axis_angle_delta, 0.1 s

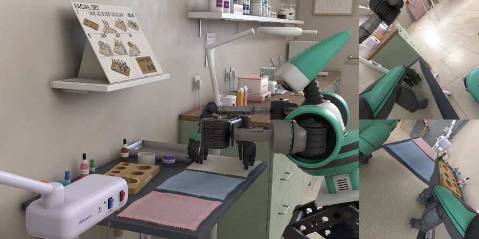R 567 -143 797, 1 0 -100, 3 100 0, 48, tips 15 15 125, 21 77 126, 4 77 126, -12 76 122, -28 78 109. L 370 -141 797, 1 -1 -100, 4 100 -1, 47, tips 15 -16 124, 21 -78 125, 4 -77 126, -12 -76 122, -27 -77 109. Base. Camera -70 1785 1343, 35 -92 -18, -93 -36 2

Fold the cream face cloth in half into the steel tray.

right position: 0.0 -0.1 -0.3; rotation: -0.77 0.63 0.04 0.3; gripper: 3.1; thumb: 0.0 0.4 0.0; index: 0.0 -0.6 0.0; middle: 0.0 -0.6 0.0; ring: 0.0 -0.5 0.0; little: 0.0 -0.5 0.0
left position: 0.0 0.1 -0.3; rotation: 0.94 0.34 -0.06 0.5; gripper: 3.0; thumb: 0.0 -0.5 0.0; index: 0.0 0.4 0.0; middle: 0.0 0.5 0.0; ring: 0.0 0.5 0.0; little: 0.0 0.6 0.0
base: 0.0 0.0 0.0
